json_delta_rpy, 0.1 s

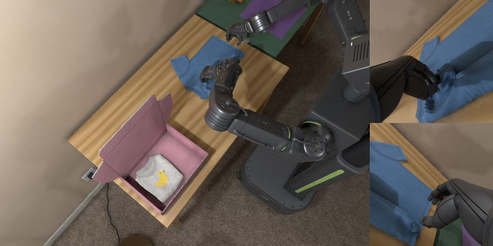R 575 -132 107, 0 0 -100, 100 -1 0, 35, tips 12 15 104, 17 63 105, 3 63 105, -10 63 103, -23 65 92. L 564 69 40, 2 1 -100, -99 -10 -2, 3, tips 14 -35 102, 18 -49 104, 3 -52 104, -10 -53 102, -23 -55 92. Base. Camera 194 657 1116, 27 -29 -92, -78 -62 -4

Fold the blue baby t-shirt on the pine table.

{"left": {"position": {"x": 0.1, "y": 0.0, "z": -4.8}, "rotation": {"roll": 0.0, "pitch": 0.0, "yaw": 0.4}, "grip": 0.16, "thumb": {"thumb_x": -0.6, "thumb_y": 6.7, "thumb_z": 2.5}, "index": {"index_x": 0.0, "index_y": -3.2, "index_z": 1.1}, "middle": {"middle_x": 0.0, "middle_y": -0.6, "middle_z": 1.0}}}
